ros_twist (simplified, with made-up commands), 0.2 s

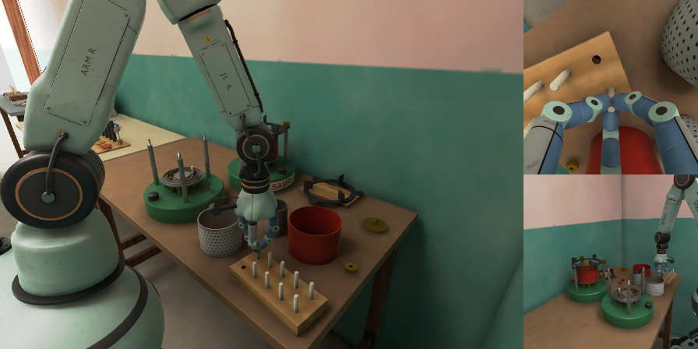R 223 -212 71, 0 0 -100, 95 30 0, 3, tips 0 -9 146, 8 5 146, -9 5 146. Base. Camera -246 -485 506, 79 44 -43, 48 -88 -2

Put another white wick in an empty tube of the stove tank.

twist: {linear: {x: 0.000, y: 0.000, z: 0.090}, angular: {x: 0.00, y: 0.00, z: 0.04}}
gripper: {position: 0.003}
thumb: {thumb_x: 0.000, thumb_y: 0.000, thumb_z: 0.000}
index: {index_x: 0.000, index_y: 0.000, index_z: 0.000}
middle: {middle_x: 0.000, middle_y: 0.000, middle_z: 0.000}
cmd_vel: {linear: {x: 0.000, y: 0.000}, angular: {z: 0.00}}
